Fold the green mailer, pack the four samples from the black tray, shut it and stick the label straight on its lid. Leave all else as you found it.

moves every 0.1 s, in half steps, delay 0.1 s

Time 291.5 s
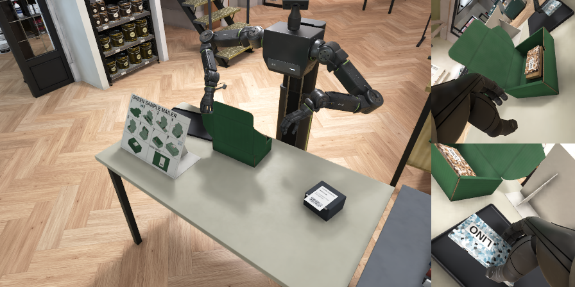C538 R480738622500600500466500406049t513509605i517571605m503571606r489571603l477567592e482666713 L575716540483597481598518505035t512485604i518437605m503437605r489436602l477434592e674696567

R529446472483500507500
R547438449480504509500
R565446418481506507500e482528440
R577462391483510505500e476552399
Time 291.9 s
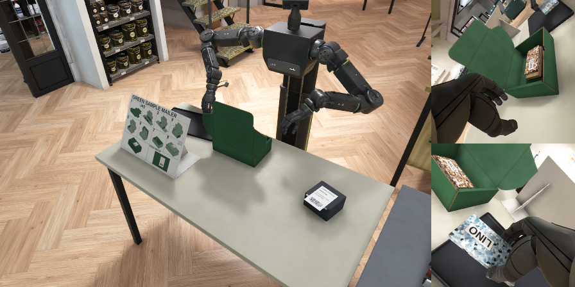C538 R483731618497600493466493406049t513509605i517571605m503571606r489571602l477567592e482665714 L575716540483597481598518505035t512485604i518437605m503437605r489436602l477434592e674696567

R587478369487514506500e477572360
R593488357489516504500e487580338
R595494354489516504500e506582320
R595496354491516505500e523574317
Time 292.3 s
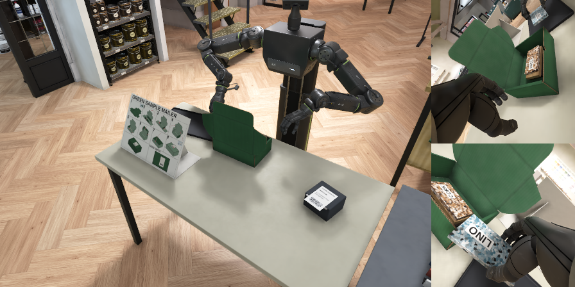C538 R495727599493599486460485410049t513509605i517571605m503571606r489571602l477567592e478675695 L575716540483597481598518505035t512485604i518437605m503437605r489436602l477434592e674696567

R595500358493516503500e540566320
R590506365496516501500e553554330
R573520389503518496500
R553538416512518492500
